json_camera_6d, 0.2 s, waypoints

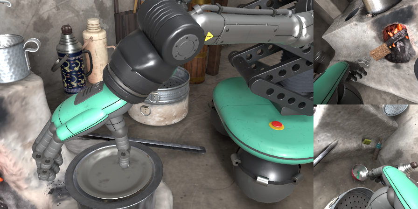R 4 -248 1176, -1 86 51, -100 2 -6, 96, tips 15 -12 123, 21 106 124, 4 106 125, -13 107 122, -28 104 102. L -96 80 405, -2 86 50, 100 0 5, 82, tips 15 2 124, 21 -95 126, 4 -95 125, -13 -95 122, -28 -97 106. Camera 668, 1 -86 -51
{"right": {"position": [0.004, -0.248, 1.176], "rotation": [0.059, 0.506, -0.861, -0.998, 0.021, -0.056], "gripper": 0.096, "thumb": [0.015, -0.012, 0.123], "index": [0.021, 0.106, 0.124], "middle": [0.004, 0.106, 0.125], "ring": [-0.013, 0.107, 0.122], "little": [-0.028, 0.104, 0.102]}, "left": {"position": [-0.096, 0.080, 0.405], "rotation": [-0.045, -0.505, 0.862, 0.999, -0.002, 0.051], "gripper": 0.082, "thumb": [0.015, 0.002, 0.124], "index": [0.021, -0.095, 0.126], "middle": [0.004, -0.095, 0.125], "ring": [-0.013, -0.095, 0.122], "little": [-0.028, -0.097, 0.106]}}

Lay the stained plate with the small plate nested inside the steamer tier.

{"right": {"position": [0.004, -0.248, 1.176], "rotation": [0.059, 0.506, -0.861, -0.998, 0.021, -0.056], "gripper": 0.096, "thumb": [0.015, -0.012, 0.123], "index": [0.021, 0.106, 0.124], "middle": [0.004, 0.106, 0.125], "ring": [-0.013, 0.107, 0.122], "little": [-0.028, 0.104, 0.102]}, "left": {"position": [-0.080, 0.093, 0.444], "rotation": [-0.001, -0.512, 0.859, 0.998, 0.046, 0.029], "gripper": 0.060, "thumb": [0.015, -0.010, 0.124], "index": [0.021, -0.084, 0.126], "middle": [0.004, -0.083, 0.125], "ring": [-0.013, -0.083, 0.122], "little": [-0.027, -0.092, 0.109]}}
